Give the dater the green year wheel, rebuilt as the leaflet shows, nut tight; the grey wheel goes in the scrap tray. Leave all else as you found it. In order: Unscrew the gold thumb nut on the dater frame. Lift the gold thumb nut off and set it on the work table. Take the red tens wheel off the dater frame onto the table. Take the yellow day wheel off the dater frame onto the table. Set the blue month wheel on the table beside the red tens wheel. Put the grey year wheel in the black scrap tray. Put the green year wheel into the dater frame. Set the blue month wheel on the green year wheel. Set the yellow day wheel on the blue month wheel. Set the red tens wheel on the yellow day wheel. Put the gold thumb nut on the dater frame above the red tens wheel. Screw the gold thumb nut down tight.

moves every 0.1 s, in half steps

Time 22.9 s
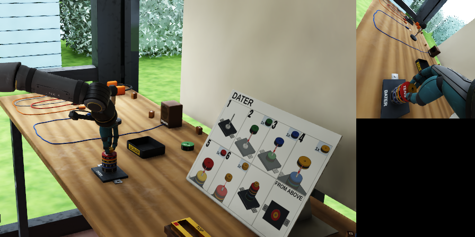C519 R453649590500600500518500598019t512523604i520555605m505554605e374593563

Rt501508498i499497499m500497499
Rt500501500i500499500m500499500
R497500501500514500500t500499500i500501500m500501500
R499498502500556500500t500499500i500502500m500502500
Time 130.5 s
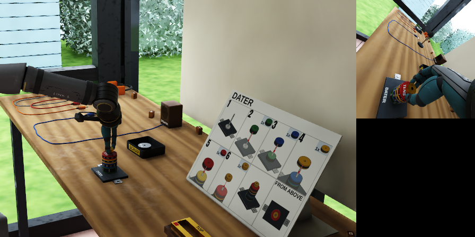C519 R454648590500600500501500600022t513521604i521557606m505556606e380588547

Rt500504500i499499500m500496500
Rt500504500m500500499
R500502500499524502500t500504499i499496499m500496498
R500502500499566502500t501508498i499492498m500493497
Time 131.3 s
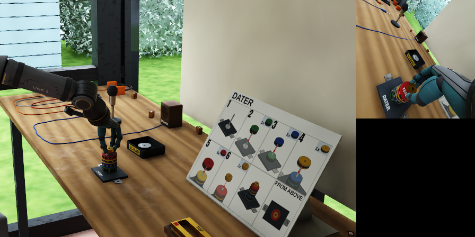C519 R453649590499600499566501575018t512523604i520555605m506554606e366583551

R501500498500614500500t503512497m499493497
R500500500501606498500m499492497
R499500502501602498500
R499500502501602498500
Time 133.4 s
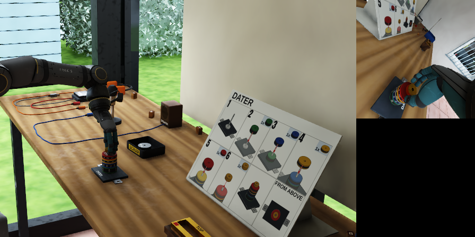C519 R453649590500600500540500408032t512517605i520561605m505562606e381590563

R500498500500452500500
R500496500500410500500
R501496498500380500500
R498498499500370500500
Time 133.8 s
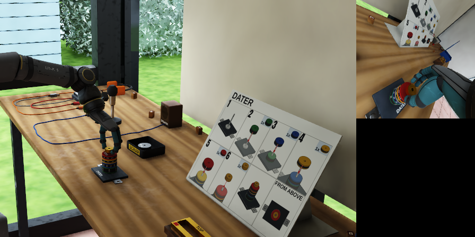C519 R453648590499600500580501441032t512517605i520561605m505562606e371585558

R498498499500372500500
R500500500500376500500
R503498499501386498500
R503498499501394498500
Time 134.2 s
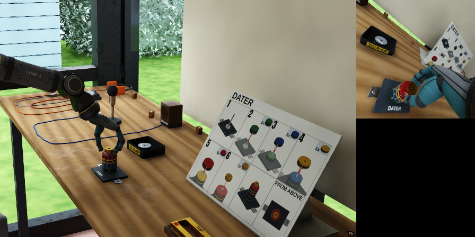C519 R453649590498600500600502501032t512517605i520561605m505562606e359582554

R503498499501398498500
R504500500501398498500
R504500500501394498500
R504500501503386499500
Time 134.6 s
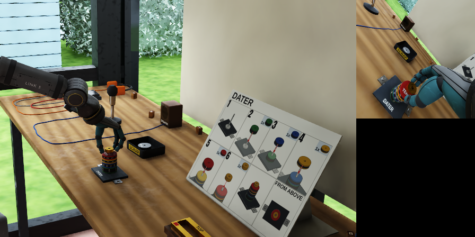C519 R453649590499600499582501558032t512517605i520561605m505562606e361582552

R503498503503376499500t500503500i500499500m501498500
R503498503503370499500t500506500i500495500m501494500e599532473
R501500503500368500500t500506500
R500500500500398500500t500506500i500495500m500494500
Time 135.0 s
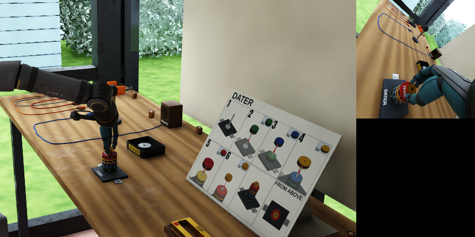C519 R453648590500600500511500599023t512522605i520557605m506557606e376587548

R501500498500442500500t500505500i500495500m500494500
Rt500501500i499499500m500499500
Rt500506498i499497499m500497498
R500502500500532500500t501511496i499495498m499494497
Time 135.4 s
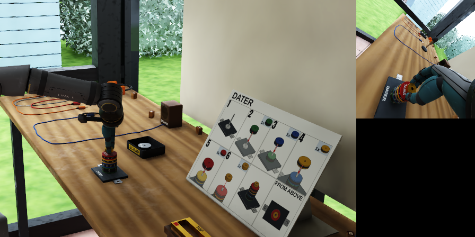C519 R453648590500600500495500600021t513523605i520556606m506556606e382590547

R500502500500574500500t501514496i499493498m499492497
R500500500500612500500
R500500500500628500500i499493498
R500498500500626500500
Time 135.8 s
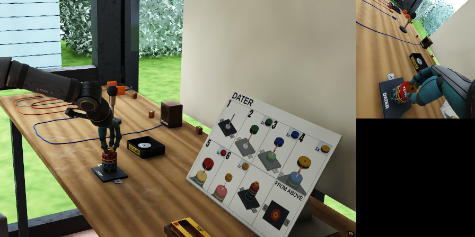C519 R453649590499600499555501583019t512524604i520555605m505554605e369584550

R501500498501618498500
R500500500501610498500
R500500500501604498500
R502500501502602501500
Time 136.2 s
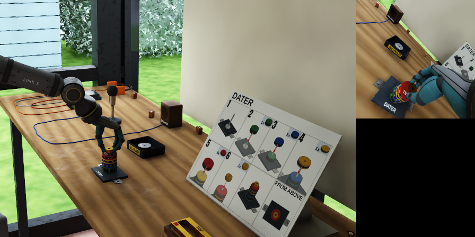C519 R453649590500600499595501532018t512524604i521555605m505555605e358582553

R502500501502604501500
R502498501500610500500
R504498500499620497500
R504498500499628497500
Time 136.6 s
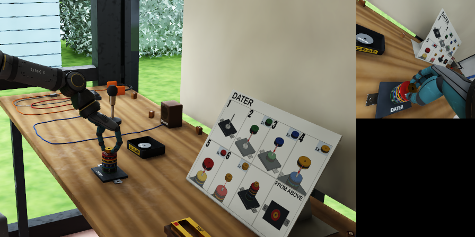C519 R453649590499600500595501468018t512524604i521555605m505554605e362582555

R504498500499632497500
R503498499498634499500
R503500499498618499500
R503500499498578499500
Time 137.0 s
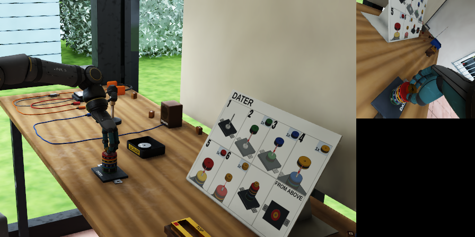C519 R453649590500600500548500412018t510523604i521554605m505554605e377588562

Rt502508498i499497499m500497499
R501498498t501501500i500499500m500499500
R501498498501486503500t501499500i500501500m500501500
R501498498501444503500t501499500i500502500m500501500
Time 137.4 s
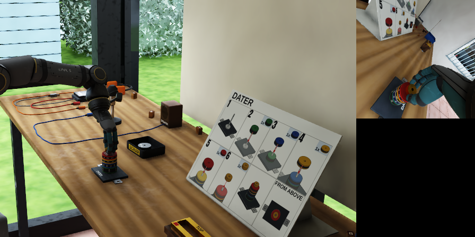C519 R453648590500600500544500410021t510521605i521555605m505555606e379590564

R501498498499402502500t501499500i500503500m500502500
R500498500500376500500t501498500i500503500m500503500
R498498499500370500500t501496499i500505500m500506499
R498498499500372500500
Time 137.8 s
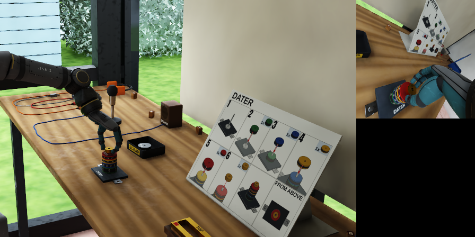C519 R453648590499600500592501461029t511518604i521559605m505560605e366584557

R498498499500378500500t501498500
R501500498500386500500i500502500m501501500
R503498497501396498500
R505498498501398498500t501500500
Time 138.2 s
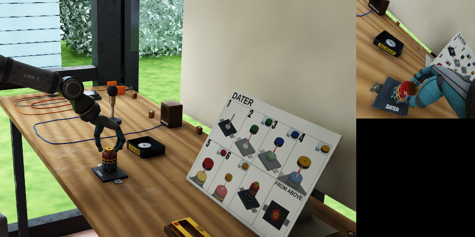C519 R453648590499600500596501526032t512517604i521562605m506562605e358582553

R504498500501398498500
R504500501501394498500i499500500
R503500503502384501500e566512481
R504500501502374501500t500502500i500499500m500498500
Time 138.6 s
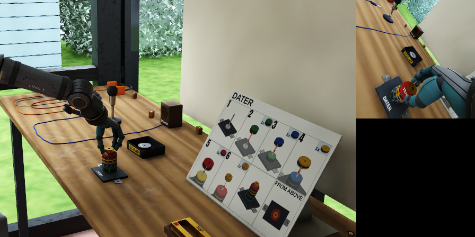C519 R453648590499600499561501579032t513517604i520562605m506562605e364583551

R504500501502368501500t500505500i500496500m500496500
R502500501503372499500m500496500
R500500500503406499500t500504500i500496500m500496500
Rt500504500i500496500m500496500
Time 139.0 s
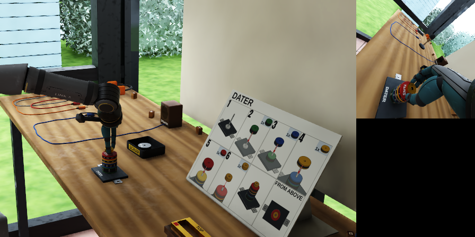C519 R454648590500600500498500600023t513522604i520557605m506557605e381589547

Rt500504500i500496500m500496500
R500500500500502500500t500501500i500501500m499500500
R500500500499540502500t500505498i500499499m500498499
R500500500499584502500t501511497i499496499m500496498
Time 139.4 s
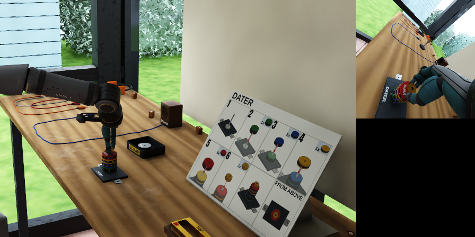C519 R454648590500600500506500600021t513523604i520557605m505556605e381589547

R500500500498616499500t501513497i499494499m500494498
R500500500498628499500t502511497
R500500500501624498500t502512497i499494499m500494499
R500500500501618498500i499493498m500494498
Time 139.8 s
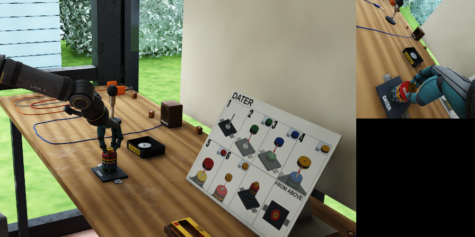C519 R453649590500600499572501570019t512524604i520556605m505555605e365583551

R500500500501610498500
R501500503500604500500
R501500503502600501500
R502500501502604501500
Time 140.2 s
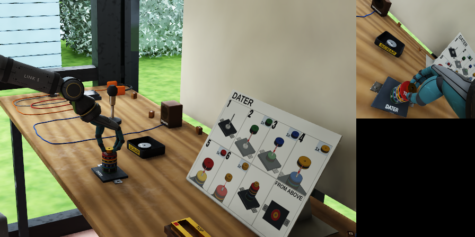C519 R453649590499600500599501515019t512524604i520555605m506555605e358582553

R502498501501612498500
R502498501499622497500
R504498500499628497500
R504498500498634499500t504512497
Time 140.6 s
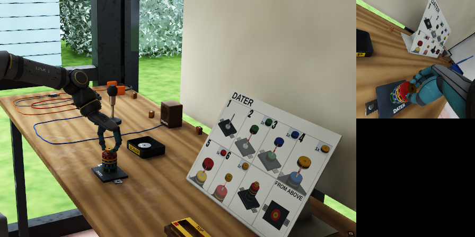C519 R453648590500600501585501447019t511523604i520555605m506555605e365583556

R504498500498636499500e604546546
R503500499498612499500
R501500498498568499500t505514496i499496499
Rt503507498i500498499m500497499
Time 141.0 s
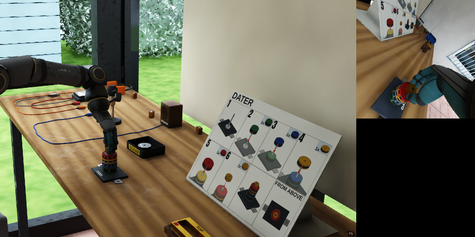C519 R453648590501600500542499409019t511523604i520555605m506554605e379590563

Rt501500500i501500500m500499500
R503498499t500499500i500501500m500501500
Rt500499500i500502500m500502500
Rt500499500i499503500m500503500
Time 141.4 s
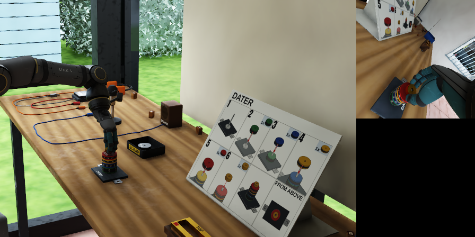C519 R453648590501600500540499408023t511521605i520556605m506556605e380590563

Rt500498500i500503500m500503500
Rt501495500i500504500m500504500
Rt501496500m500504500
Rt501498500i500503501
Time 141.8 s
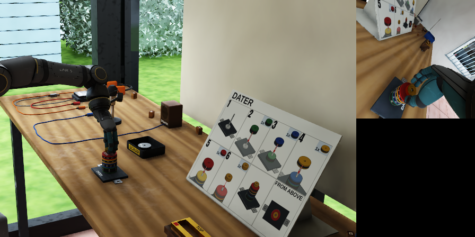C519 R453648590501600500540499408031t512517605i520560605m506561605e380590563

R500500500500476500500t501500500
R500500500502434501500
R500498500499394502500
R499496497499372502500
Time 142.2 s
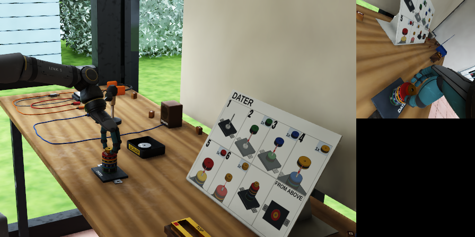C519 R454648590500600500573500432032t512517604i520562606m506562605e374586560

R498498499500368500500
R498498499500372500500
R500500500501380498500
R503498499501388498500
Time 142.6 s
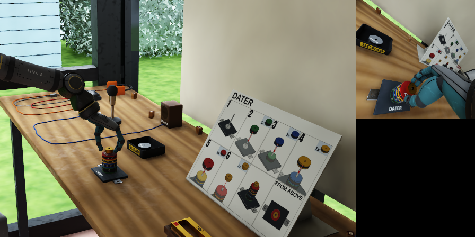C519 R453649590499600500600501501032t512517604i520562606m506562605e360582554

R504498500501394498500
R505498498501396498500
R504498500501394498500
R504500501501390498500
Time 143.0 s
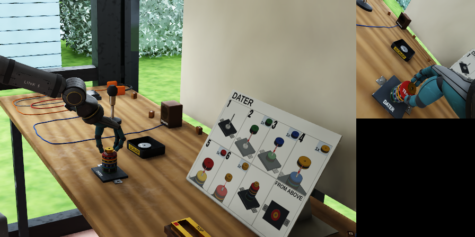C519 R453648590500600499581501559032t512517604i520562606m506562605e360582552

R503500503502382501500
R504500501502372501500t500503500i500496500m500498500e595526473
R502500501502366501500t500506500i500494500m500495500
R503500499503370499500i500494500
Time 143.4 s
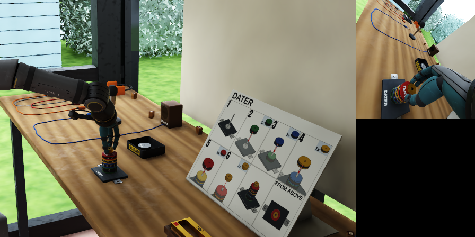C519 R453648590500600500519500598025t512521605i520557606m506559605e374586548

R500500500502408501500t500505500i500493500m500495500
R500500500500452500500t500504500i500493500m500495500
Rt500499500i499498499m500495500
R500500500500506500500t500503499i499496498m500499499
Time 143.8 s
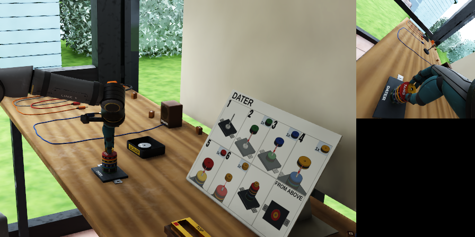C519 R453648590500600500488500599021t512521605i520555606m506555606e384591547

R501502498500546500500t501509498i499494498m500498499
R501500498500590500500t502515496i499491498m500496498
R499500497500622500500t502515496m499495498
R500500500500632500500m499494498
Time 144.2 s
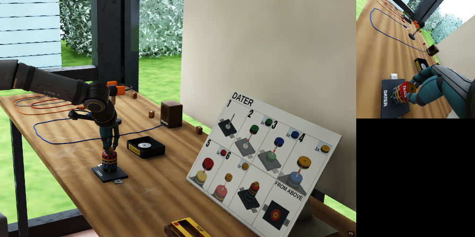C519 R453649590500600500539500592019t512523604i521554606m505555605e374586548

R500500500500628500500
R501500498500618500500i498491497
R500500500500610500500
R500500500501604498500
